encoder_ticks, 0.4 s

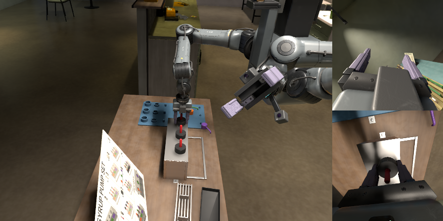R joints 90 36 -110 117 -71 -10 88, 385 -159 927, 0 0 -100, -99 16 0, 51. L joints 20 129 -5 130 -65 -62 115, 434 584 1490, 64 74 22, 55 -25 -80, 94. Torso joints 476. Base. Camera 671 1030 1748, -14 -84 -53, -99 15 3
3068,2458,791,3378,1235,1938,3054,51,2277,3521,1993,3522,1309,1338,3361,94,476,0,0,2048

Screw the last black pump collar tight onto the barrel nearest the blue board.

3063,2454,791,3373,1234,1937,3581,45,2277,3521,1990,3524,1310,1336,3361,94,478,0,0,2048
